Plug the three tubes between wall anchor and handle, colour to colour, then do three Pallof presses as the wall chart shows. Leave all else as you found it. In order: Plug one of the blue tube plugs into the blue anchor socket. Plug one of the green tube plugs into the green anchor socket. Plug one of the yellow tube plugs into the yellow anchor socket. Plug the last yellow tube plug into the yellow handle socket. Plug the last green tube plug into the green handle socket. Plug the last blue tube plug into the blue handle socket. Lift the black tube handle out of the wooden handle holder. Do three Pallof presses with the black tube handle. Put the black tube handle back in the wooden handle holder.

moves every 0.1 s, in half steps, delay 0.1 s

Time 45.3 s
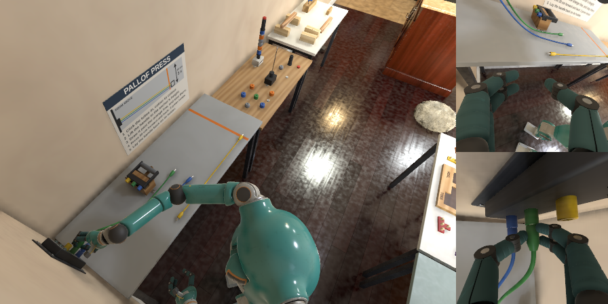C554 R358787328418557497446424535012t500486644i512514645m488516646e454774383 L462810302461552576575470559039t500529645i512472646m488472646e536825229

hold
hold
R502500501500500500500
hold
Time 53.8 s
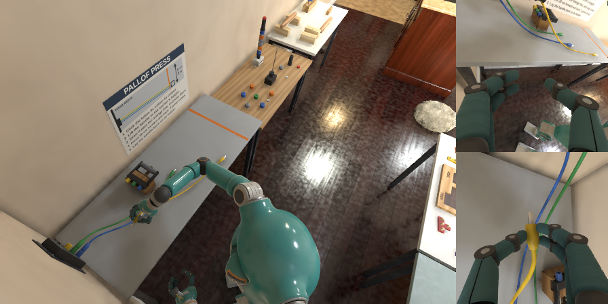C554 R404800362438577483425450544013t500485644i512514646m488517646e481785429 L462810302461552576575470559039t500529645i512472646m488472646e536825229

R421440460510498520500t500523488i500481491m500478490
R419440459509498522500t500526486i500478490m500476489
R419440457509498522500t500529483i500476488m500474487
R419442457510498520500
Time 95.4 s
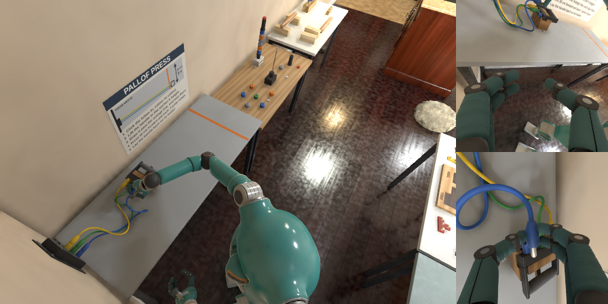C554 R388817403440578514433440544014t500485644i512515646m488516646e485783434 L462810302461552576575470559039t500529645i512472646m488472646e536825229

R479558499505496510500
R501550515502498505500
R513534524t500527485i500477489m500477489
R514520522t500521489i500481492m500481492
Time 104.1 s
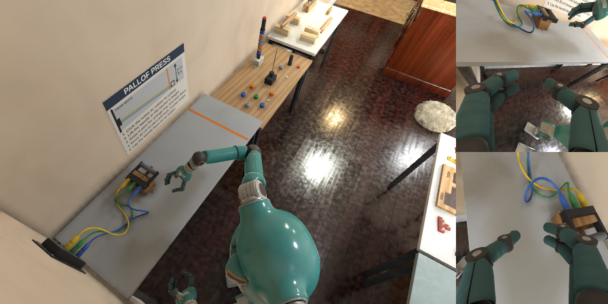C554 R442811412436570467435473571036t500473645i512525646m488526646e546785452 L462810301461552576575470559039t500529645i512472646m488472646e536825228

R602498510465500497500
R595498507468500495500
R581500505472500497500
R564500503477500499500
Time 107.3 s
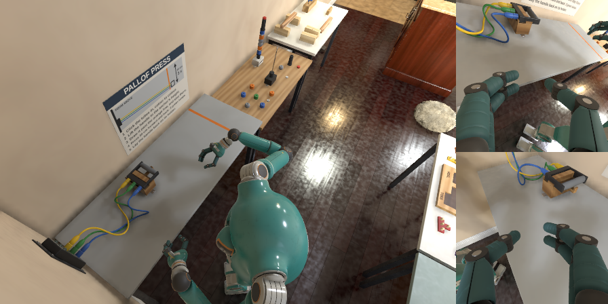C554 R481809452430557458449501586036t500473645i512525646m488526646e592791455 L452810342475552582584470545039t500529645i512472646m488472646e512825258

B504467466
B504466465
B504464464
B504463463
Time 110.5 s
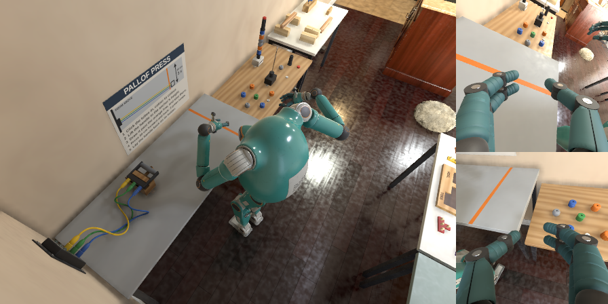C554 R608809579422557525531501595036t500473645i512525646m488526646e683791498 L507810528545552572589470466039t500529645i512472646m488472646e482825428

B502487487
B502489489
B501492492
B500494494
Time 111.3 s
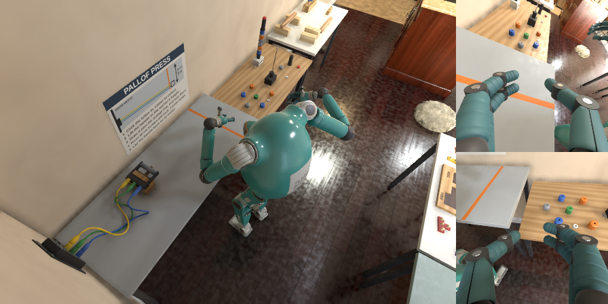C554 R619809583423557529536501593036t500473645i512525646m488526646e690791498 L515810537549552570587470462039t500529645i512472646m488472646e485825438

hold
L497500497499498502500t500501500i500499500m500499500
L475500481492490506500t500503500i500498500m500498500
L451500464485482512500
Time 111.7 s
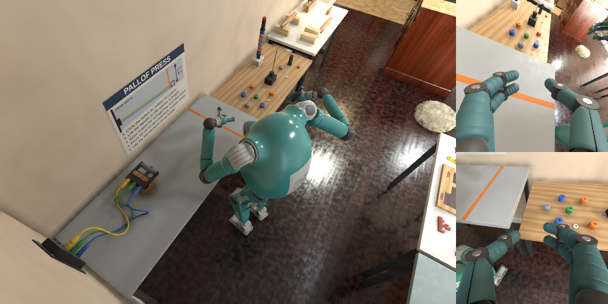C554 R618809583423557529536501593036t500473645i512525646m488526646e689791498 L515810537548553570588470462040t500529645i512472646m488472646e485825438

L435498454480478516500
L428498450477476517500e461476478
L426500449477474517500e465476479
L429500448477474517500e463472479
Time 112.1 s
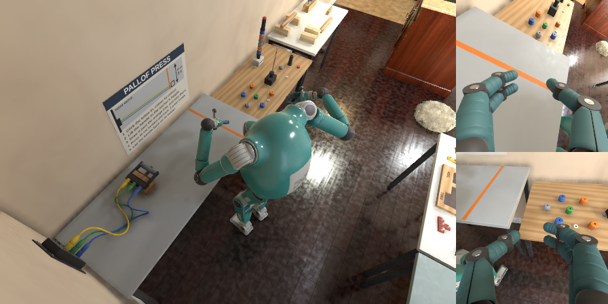C554 R618809583423557529536501593036t500473645i512525646m488526646e689791497 L501810528531566568595476480044t500531645i512470646m488470646e478821433

L429500448477474517500e460470480
L428498450478474520500e450456474
L428500450476474519500e431432459
L428500452477474517500e431418455
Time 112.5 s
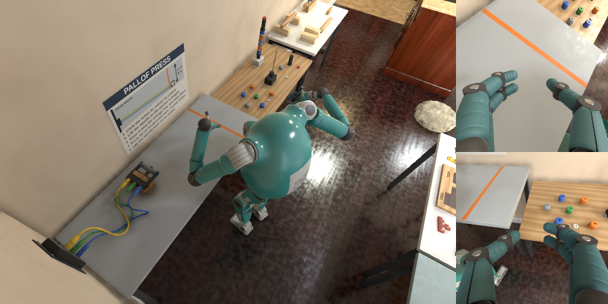C554 R618809583423557529536501593036t500473645i512525646m488526646e689791498 L485810516508580560599488503044t500531645i512470646m488470646e469814427

L428502450477476517500e441418456
L428502450477476517500e450418462
L428500452477474517500e457420464
L428500452477474517500e464420469
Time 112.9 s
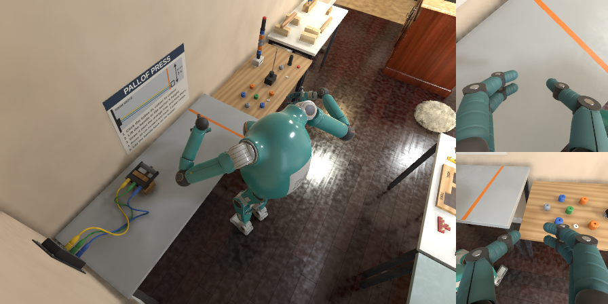C554 R618809583423557529536501593036t500473645i512525646m488526646e689791498 L469810505486588545597504523044t500531645i512470646m488470646e455796418

L428502452476474519500e470418471
L430502451477474517500e476426477
L428500452479474518500e481430481
L428504452477476517500e486434487
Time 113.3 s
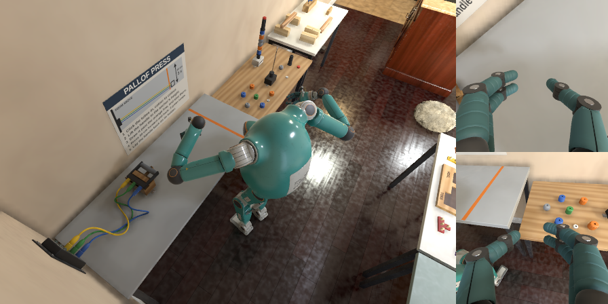C554 R618809583423557529536501593036t500473645i512525646m488526646e689791497 L453810493467591525589522540044t500531645i512470646m488470646e449779412

L428500452476476519500e490444492
L428502452478474520500e493454496
L428504452479474518500e496464501
L427502454477474517500e494468504
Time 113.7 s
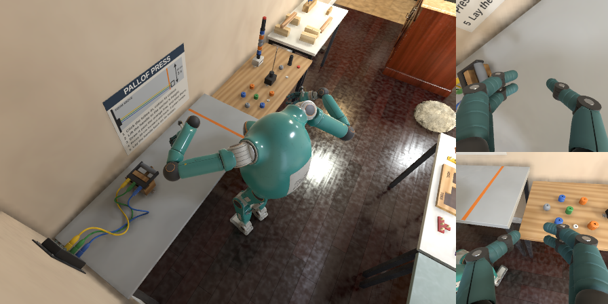C554 R618809583423557529536501593036t500473645i512525646m488526646e689791497 L436811482452588502576541550044t500531645i512470646m488470646e447766409

L427506454477474517500e494472511
L428514456476474519500e495476515
L430524459478474520500e495492521
L430532463479476518500e495500528
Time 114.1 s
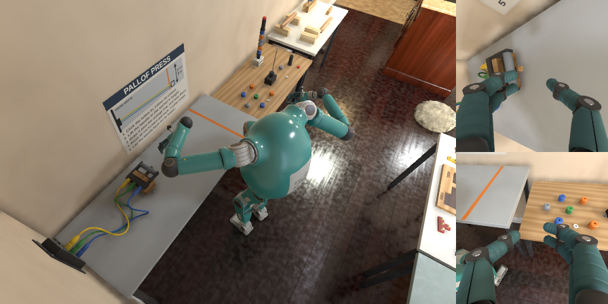C554 R618809583423557529536501593036t500473645i512525646m488526646e689791498 L420812471443579477559559555044t500531645i512470646m488470646e445760411

L437544468480476516500e494510536
L441540474481478517500e496506541
L453538477483482513500e497506539
L462526483488488511500e497502533
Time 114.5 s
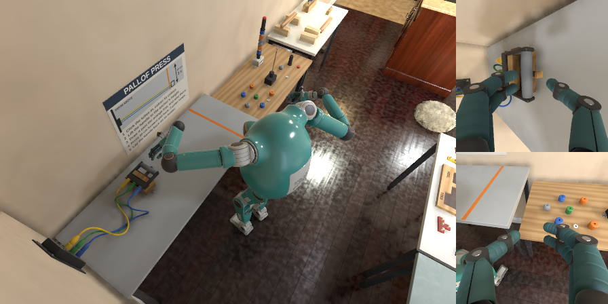C554 R618809583423557529536501593036t500473645i512525646m488526646e689791497 L406820463440566454540574554044t500531645i512470646m488470646e444761418

L480516491494494506500e498502518
L494504498
hold
hold
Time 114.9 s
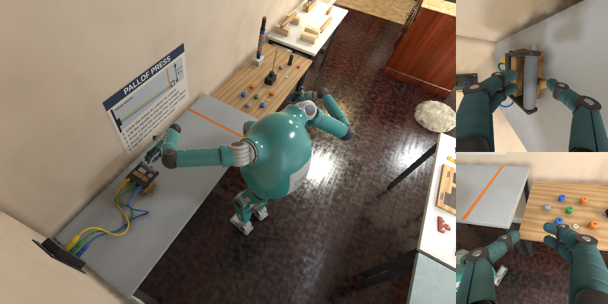C554 R618809583423557529536501593036t500473645i512525646m488526646e689791498 L401823460440560447533579552044t500531645i512470646m488470646e444761423

L482516485500498500500
L467530472500496500500
L466532469
L472526476
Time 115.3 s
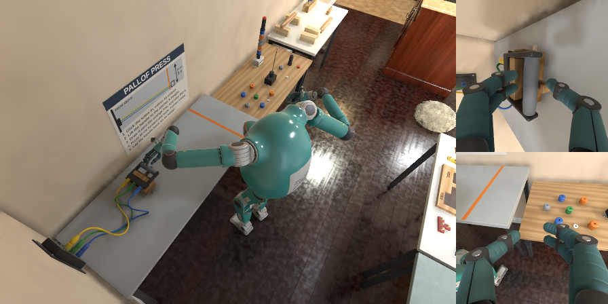C554 R618809583423557529536501593036t500473645i512525646m488526646e689791498 L397826457441560446532579552044t500531645i512470646m488470646e444763422

L477522481
L479520482
L482520483
L486516487
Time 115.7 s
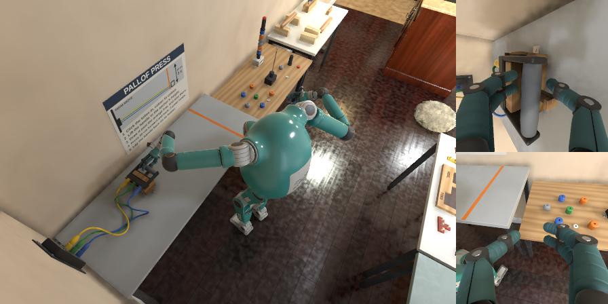C554 R618809583423557529536501593036t500473645i512525646m488526646e689791497 L392831452441560446532579553044t500531645i512470646m488470646e444764420

L492508493
L497502497
hold
hold
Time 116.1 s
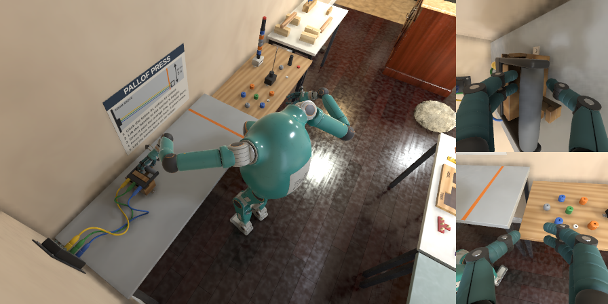C554 R618809583423557529536501593036t500473645i512525646m488526646e689791497 L390834450441560446532579553044t500531645i512470646m488470646e445765419

L500502500497498501500t500496500i500504500m500504500
L499502502495498502500t500488500i500512500m500512500
L497500501493498502500t500488500
L496500499490498503500t500488500i500512500m500512500
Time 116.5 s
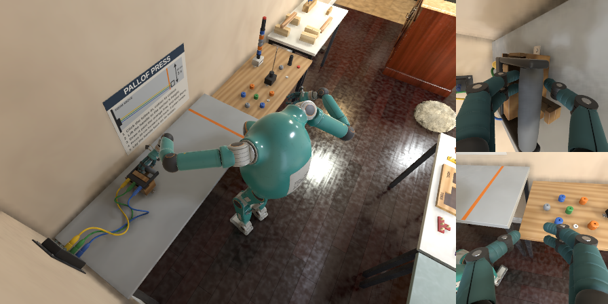C554 R618809583423557529536501593036t500473645i512525646m488526646e689791497 L390834450441558444530581551031t500525646i512476647m488476647e445766421

L497500497490498503500t500497500i500501500m500501500
L499502497492498504500t500491497i500507498m500507498
L497500497492498504500t500497500i500503500m500503500
L497502497490498503500t500496500i500504500m500504500
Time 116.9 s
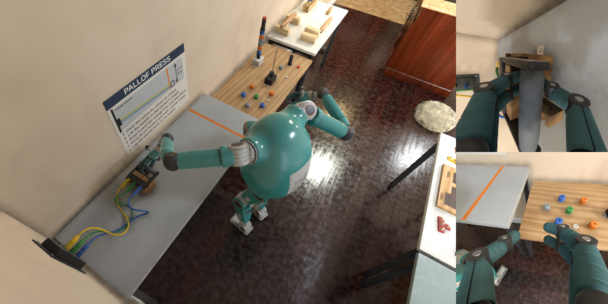C554 R618809583423557529536501593036t500473645i512525646m488526646e689791498 L389834450440553439528584546014t500515644i512484646m488484646e445767423

L497500497492498504500i500503501m500503501
L499500497492498504500t500493497i500506498m500506498
L499500497495498502500t500480491i500515494m500515494
L499500497496498501500t500496499i500503499m500503499
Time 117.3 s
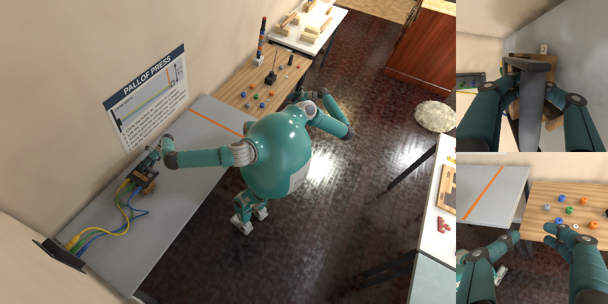C554 R618809583423557529536501593036t500473645i512525646m488526646e689791498 L388834449440547435525588541004t500510644i512489645m488489646e445769426

L498500499497500501500m500502500
Lt500511505i500495503m500496502
L500502500t500509504i500496502m500497502
Lt500507503m500497502
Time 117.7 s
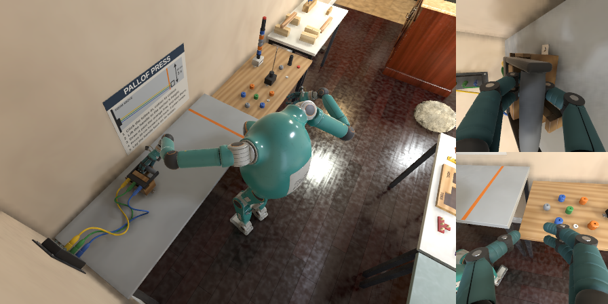C554 R618809583423557529536501593036t500473645i512525646m488526646e689791498 L388834449440546435524588540003t500510645i512490646m488490646e445769427

Lt500502501
Lt500499500m500499501
Lt500498499
hold
L499494497505500498500m500501499
L497486497510502495500
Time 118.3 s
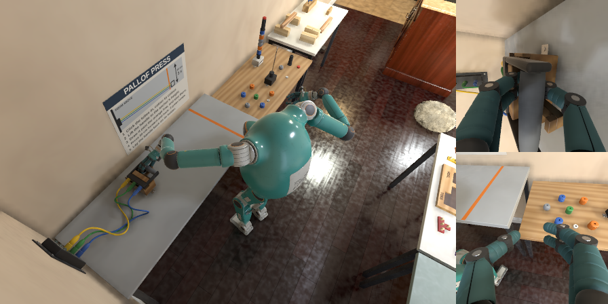C554 R618809583423557529536501593036t500473645i512525646m488526646e689791498 L388834449440546435524588540008t500513646i512489646m488487648e445770427

L496478494515504494500
L495470490520504492500m500501500
L495460477526502486500
L497452467528500480500
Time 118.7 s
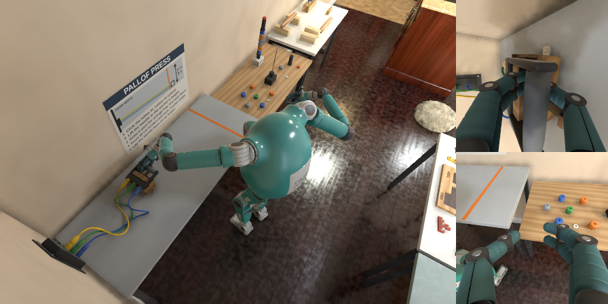C554 R618809583423557529536501593036t500473645i512525646m488526646e689791497 L388830448441555441529582549007t500513646i512489646m488488647e444764420

L502454458525494477500m500498501
L507458460522488472500
L507454467521488469500t500499500m500499500
L505444474521490469500
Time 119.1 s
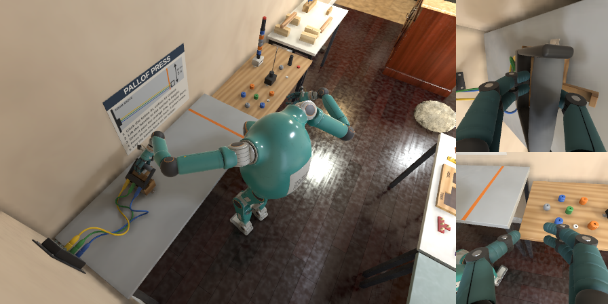C554 R618809583423557529536501593036t500473645i512525646m488526646e689791497 L389821440454575452539566565007t500513646i512489646m488489647e446753406

L506422487521492469500
L511400498521496471500t500498499
L526392498524498472500
L544400494526498475500
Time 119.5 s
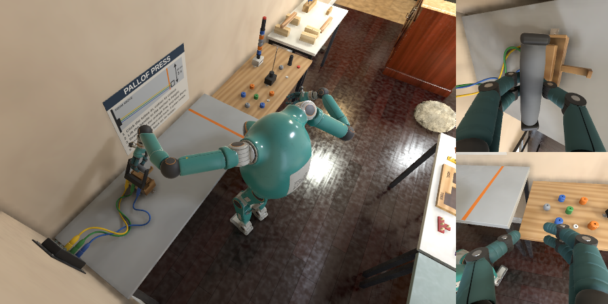C554 R618809583423557529536501593036t500473645i512525646m488526646e689791497 L391805437475590463548545576009t500514646i512488647m488488647e449743400

L571430501524498479500
L595460514521500482500m500502499
L605476521518500485500t500497499
L605482528518498485500
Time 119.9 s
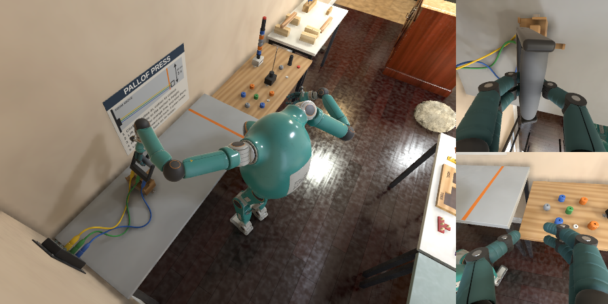C554 R618809582423557529536501593036t500473645i512525646m488526646e689791497 L406790438490598481553522582010t500514646i512488647m488486648e455735390

L600488541518498485500m500505498
L591492557517498487500m500506498
L580494570515500488500t500497499
L576496581515500488500m500507498
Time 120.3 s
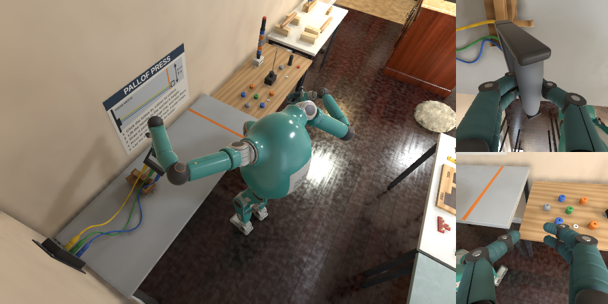C554 R618809583423557529536501593036t500473645i512525646m488526646e689791497 L427788447499600493553506585009t500513646i512488647m488485648e460731385

L573498584517500489500t500497498m500507497
L573498584517498489500m500508497e478506533
L573496582517498489500
L573496584517500489500t500497499
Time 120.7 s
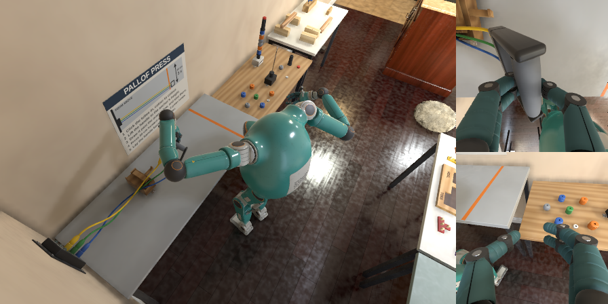C554 R618809583423557529536501593036t500473645i512525646m488526646e689791498 L443788466507600505553493585008t500513645i512488647m488487647e456733391

L568500585517500487500m500508497
L565498588522500486500
L562496589522498486500
L564498590522498486500m500509497
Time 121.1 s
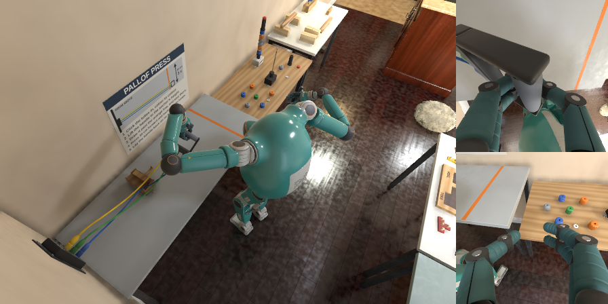C554 R618809583423557529536501593036t500473645i512525646m488526646e690791498 L458788485515597518551477583007t500512645i512488647m488487647e450737400

L566502590519500488500
L567508589515502493500m500510496e480522569
L567514587512502496500t500500501e483520579
L570518585511502499500t500502501
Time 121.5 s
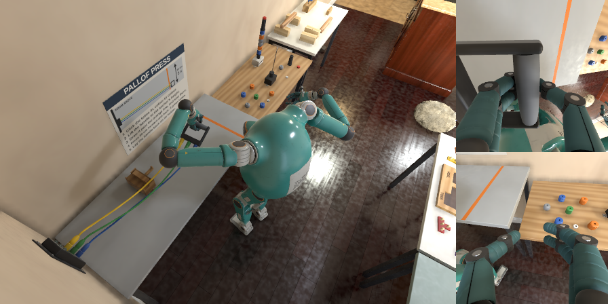C554 R618809582423557529536501593036t500473645i512525646m488526646e690791498 L472789504523593530549462579005t500510644i512487647m488489646e446742414

L574516585510502501500
L579512584509502503500i500503499
L584508582507504511500t500501500i500504499m500508498
L590504577505504516500i500504499
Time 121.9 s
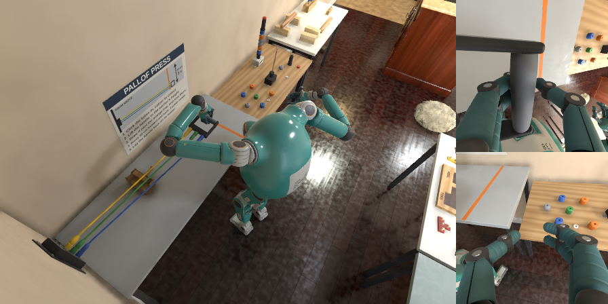C554 R618809582423557529536501593036t500473645i512525646m488526646e689791498 L487793522523590536551457575008t500512645i512487647m488487646e444747434

L601498571507504522500
L608498562511504525500i500504499m500512497
L610498557510504527500m500512497e558470628
L612498555509504529500m500513497
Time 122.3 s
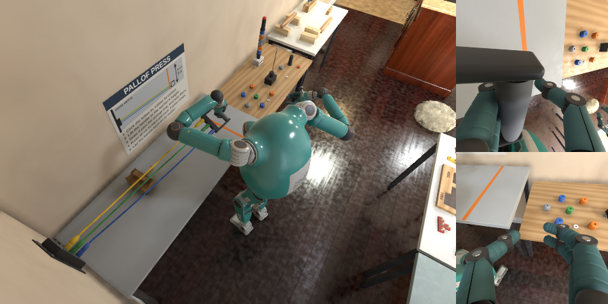C554 R618809582423557529536501593036t500473645i512525646m488526646e689791498 L506794535511591540559461571008t500512645i512488647m488486647e449746458

L614498556507504528500
L616498557508502526500
L616496555508502526500i500504499m500515496
L619496554507502523500
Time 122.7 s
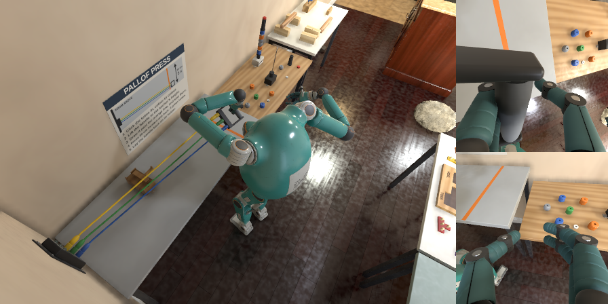C554 R618809582423557529536500593036t500473645i512525646m488526646e689791498 L527794545496588546568468566009t500512645i512488647m488485647e465741483

L615496552505500523500i500505499m500516496
L607496552504500520500
L594496547502500518500m500517495
L577496541501498515500i500506499m500518495
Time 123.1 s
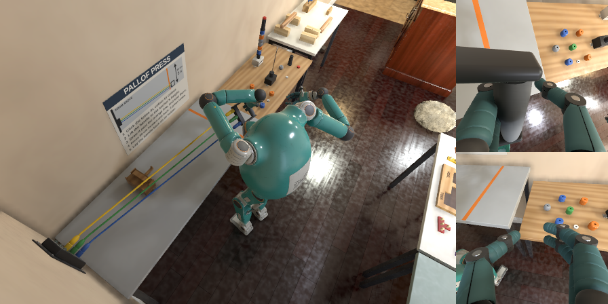C554 R618809582423557529536500593036t500473645i512525646m488526646e689791498 L548794553484584552574475563009t500512645i512487647m488485647e488737500

L552496533
Li500507499m500519495
Li500508499
L517494523
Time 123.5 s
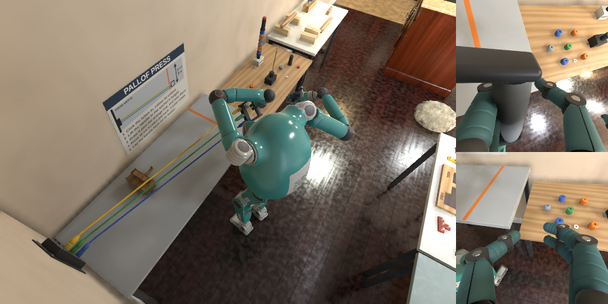C554 R618809582423557529536500593036t500473645i512525646m488526646e689791498 L556794555480582554575478562009t500512645i512486647m488486647e498736504

Li500509498m500520494
Lm500521494
Li500510498
Li500510498m500521494
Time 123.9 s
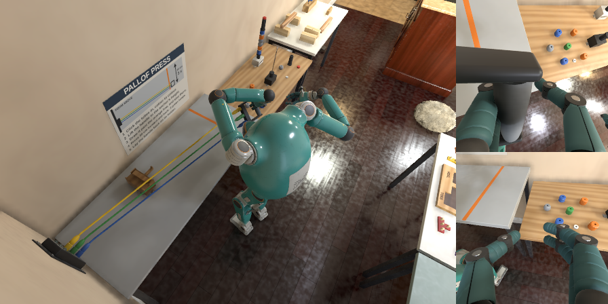C554 R618809582423557529536500593036t500473645i512525646m488526646e689791498 L556794555480582554575477562009t500512645i512487647m488486647e498736504

hold
Li500509497m500521493
hold
hold
hold
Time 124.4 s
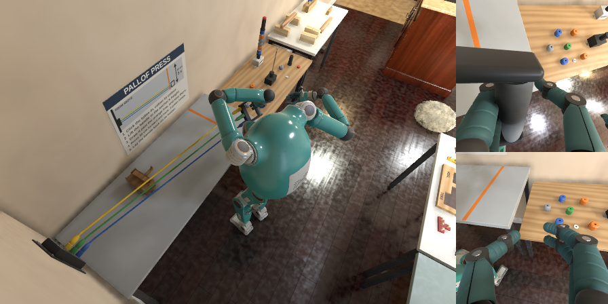C554 R618809582423557529536500593036t500473645i512525646m488526646e689791498 L556794555481582554575477562007t500512645i512489646m488488647e498736504

Lm500520494
L511494529498496506500
L484492545501492509500i500506499
L454492565504488512500
L435492577507486515500
